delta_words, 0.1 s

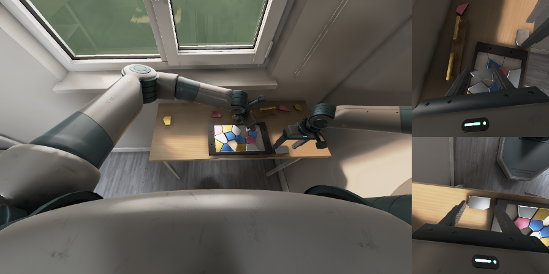R 406 650 289, 0 100 0, -100 0 0, 86. L 235 622 409, 45 87 19, 38 1 -92, 65. Base. Camera 699, 0 88 47, 100 0 0

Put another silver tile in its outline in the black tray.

R right 6 down 5 away 1 ccw 2 L right 63 down 6 near 29 cw 19 close 10 B500500500
